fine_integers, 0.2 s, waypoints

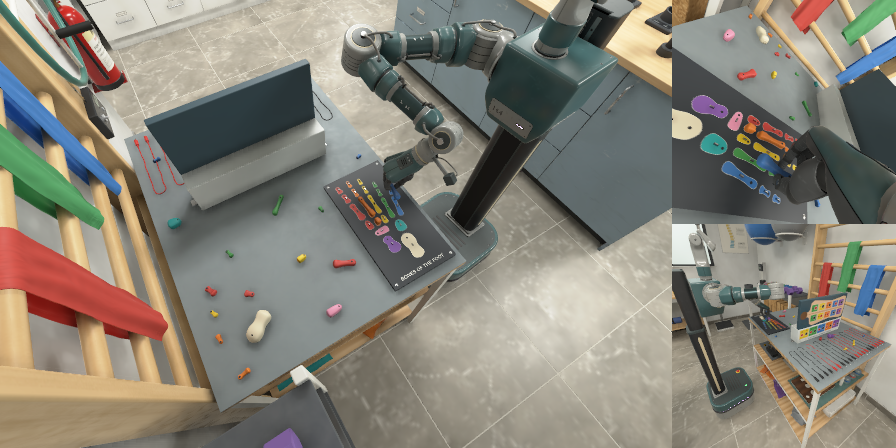R 422 -67 887, -7 -17 -98, 94 -34 0, 0, tips 15 37 124, 16 59 125, 7 45 63, -10 43 56, -22 42 52. Base. Camera 878 309 1692, -26 -41 -88, -82 58 -2
42166,-6736,88657,24819,17410,-2301,36,1517,3654,12390,1573,5864,12520,673,4516,6292,-1005,4258,5635,-2211,4161,5156,0,0,0

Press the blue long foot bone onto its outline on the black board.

41552,-4512,85829,24991,17165,-2207,79,1517,4424,12171,1675,5041,12242,666,4484,6285,-1013,4261,5650,-2147,4078,5299,22,2,-1
